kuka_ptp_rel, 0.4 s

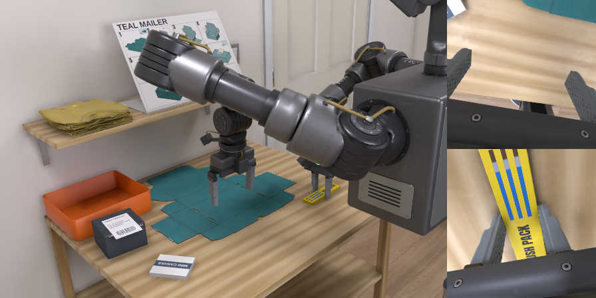R joints 94 20 -122 106 -60 -4 -100, 471 -167 17, 0 0 -100, 100 7 0, 38. L joints 120 34 -124 129 -62 4 0, 439 242 175, 8 0 -100, 0 -100 0, 110. Torso joints 729. Camera -368 898 714, 73 -57 -37, -63 -77 -6

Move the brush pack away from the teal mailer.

R: PTP_REL {A1 9.36, A2 6.30, A3 1.89, A4 12.74, A5 -3.50, A6 3.91, A7 5.73}
R: GRIP(29.5)
L: PTP_REL {A1 -0.01, A2 -0.19, A3 0.05, A4 -0.08, A5 -0.02, A6 0.07, A7 0.11}
